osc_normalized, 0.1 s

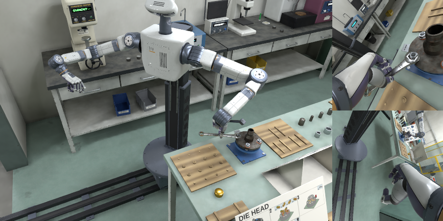R 442 -420 992, 23 9 -97, -36 93 0, 22, tips 16 21 107, 17 72 108, 7 44 74, -10 40 66, -22 39 60. L 234 474 907, 1 1 -100, 94 35 1, 14, tips 16 -29 125, 24 -59 124, 7 -57 124, -10 -43 56, -22 -42 51. Base. Camera 1307 775 1906, -67 -41 -61, -52 85 -1

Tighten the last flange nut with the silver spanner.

[0.000, 0.000, 0.000, 0.000, 0.000, 0.000, 0.54, 0.000, 0.000, 0.000, 0.000, 0.000, 0.000, 0.000, 0.000, 0.000, 0.000, 0.000, 0.000, 0.000, 0.000, 0.000, 0.000, 0.000, 0.000, 0.000, 0.000, 0.000, 1.00, 0.000, 0.000, 0.000, 0.000, 0.000, 0.000, 0.000, 0.000, 0.000, 0.000, 0.000, 0.000, 0.000, 0.000, 0.000, 0.000, 0.000, 0.000]
